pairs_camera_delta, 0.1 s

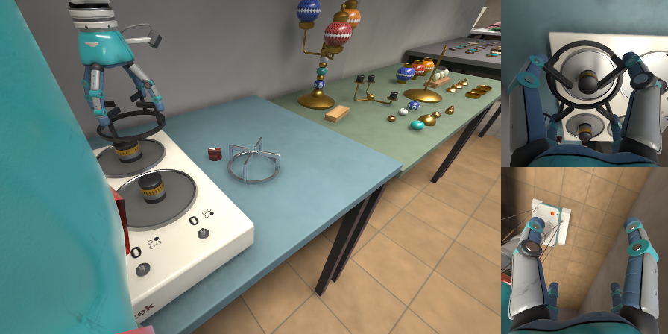R 407 137 -190, 0 78 62, 15 61 -78, 126, tips 0 -73 123, 72 0 123, 0 72 123, -72 0 123. L -249 -124 431, 0 79 61, 100 6 -7, 123, tips 0 70 123, 68 0 123, 0 -67 124, -68 0 123. Base. Head 52 38. Camera 340, 0 -79 -61

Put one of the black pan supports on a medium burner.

R: position x=+0 y=+0 z=+0 | L: position x=-13 y=+22 z=-10 rotation rx=+0.0 ry=+1.3 rz=+0.9 grip=-15 thumb thumb_x=+0 thumb_y=-35 thumb_z=+3 index index_x=-59 index_y=+3 index_z=-5 middle middle_x=-2 middle_y=+59 middle_z=-6 ring ring_x=+61 ring_y=+3 ring_z=-6 | base forward=+0 left=+0 turn_left=+0.0 | head pan=-0.1 tilt=+0.0
